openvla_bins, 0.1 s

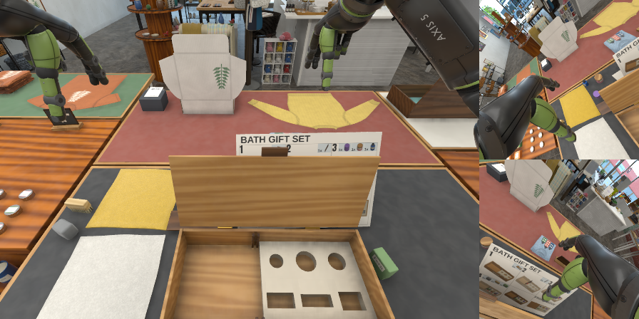R 170 -187 477, 0 73 68, 0 -68 73, 96, tips 15 -12 123, 24 105 124, 6 106 125, -10 40 66, -22 39 59. L -250 -104 346, 0 73 68, 0 68 -73, 96, tips 15 12 123, 24 -105 124, 6 -106 125, -10 -40 66, -22 -39 60. Base. Head 0 43. Camera 640, 0 -73 -68

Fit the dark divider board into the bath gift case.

127 128 129 128 128 128 255 128 128 128 128 128 128 128 128 128 128 128 128 128 128 128 127 128 129 128 128 128 255 128 128 128 128 128 128 128 128 128 128 128 128 128 128 128 128 128 128 128 128
